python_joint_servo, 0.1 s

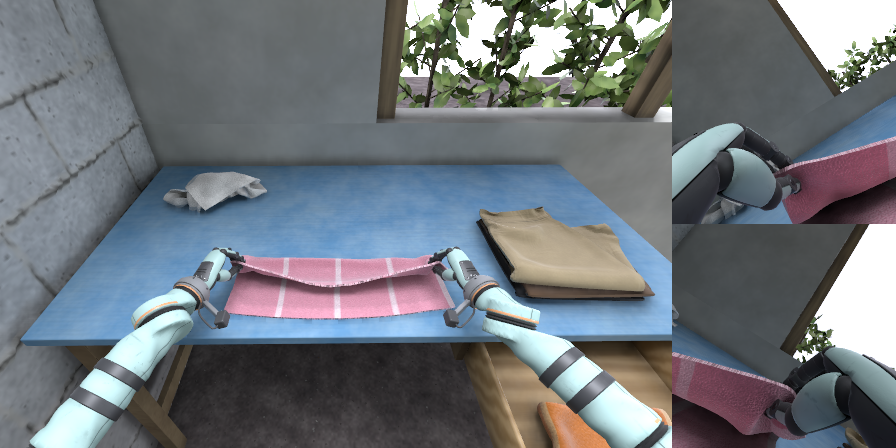R joints 30 39 -28 88 -4 -18 74, 640 -213 867, 63 34 -70, 75 0 67, 0, tips 15 35 103, 18 42 104, 3 39 106. L joints 26 30 -17 88 20 -19 39, 638 211 867, 63 -34 -70, -74 -1 -67, 0, tips 13 -37 103, 18 -48 106, 2 -43 104. Torso joints 241. Base. Head 0 32. Camera 151 0 1377, 78 0 -63, 0 -100 0
right.servo_j([0.526, 0.686, -0.496, 1.530, -0.068, -0.316, 1.286])
right.gripper.move(0.000)
right.move_thumb(0.015, 0.035, 0.103)
right.move_index(0.018, 0.042, 0.104)
right.move_middle(0.003, 0.039, 0.106)
left.servo_j([0.456, 0.524, -0.292, 1.534, 0.349, -0.334, 0.676])
left.gripper.move(0.000)
left.move_thumb(0.013, -0.037, 0.103)
left.move_index(0.018, -0.048, 0.106)
left.move_middle(0.002, -0.043, 0.104)
torso.move(0.241)
base.move(0.000, 0.000, 0.000)
head.move(0.000, 0.551)

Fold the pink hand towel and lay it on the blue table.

right.servo_j([0.499, 0.675, -0.478, 1.547, -0.090, -0.309, 1.279])
right.move_thumb(0.020, 0.071, 0.079)
right.move_index(0.016, 0.019, 0.090)
right.move_middle(0.005, 0.024, 0.096)
left.servo_j([0.429, 0.517, -0.283, 1.556, 0.334, -0.326, 0.670])
left.move_thumb(0.019, -0.073, 0.078)
left.move_index(0.015, -0.018, 0.089)
left.move_middle(0.004, -0.033, 0.097)
